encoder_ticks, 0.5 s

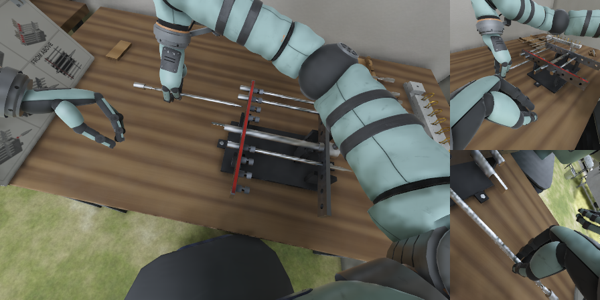R joints 94 31 -52 76 142 -122 -48, 546 -11 78, 28 -1 -96, -85 47 -25, 4, tips 12 30 105, 18 46 106, 3 47 105. L joints 73 78 -47 121 144 -66 39, 408 107 133, -60 -39 -69, -65 74 14, 3, tips 13 -32 105, 17 -47 106, 3 -47 105. Torso joints 130. Base. Camera 214 -19 413, 42 -18 -89, -24 -97 7
3116,2405,1451,2910,3658,664,1504,4,12,30,105,18,46,106,3,47,105,2882,2940,1513,3430,3684,1299,2493,3,13,-32,105,17,-47,106,3,-47,105,130,0,0,2048

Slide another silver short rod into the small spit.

3113,2427,1447,2937,3672,660,1515,0,13,36,103,17,41,105,3,46,105,2882,2940,1513,3430,3684,1299,2493,3,14,-32,105,17,-47,106,3,-47,105,130,0,0,2048
